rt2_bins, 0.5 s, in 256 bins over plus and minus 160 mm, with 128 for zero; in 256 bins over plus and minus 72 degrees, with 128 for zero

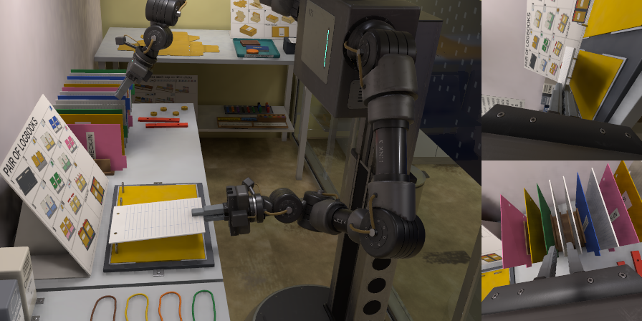R 640 -275 1044, 57 -4 -82, -8 -100 0, 20. L 472 254 934, 99 -7 -9, -9 1 -100, 2. Base. Camera 613 1293 1616, -20 -87 -46, -98 20 5

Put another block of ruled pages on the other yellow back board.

0 128 128 128 128 128 128 208 128 129 123 128 128 128 255 128 128 128
